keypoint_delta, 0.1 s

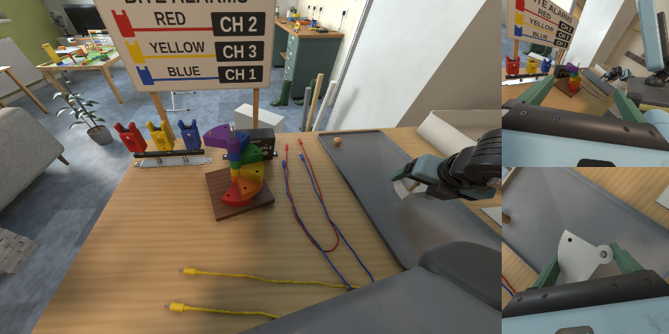R 430 342 264, 29 85 43, 82 1 -57, 89. L -358 92 6, 73 7 68, 67 -23 -70, 110. Base. Head -15 46. Camera 421, 0 72 69, 100 0 0

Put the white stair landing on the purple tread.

R475457509502500494491499513 L500500500 B500500500 E499500
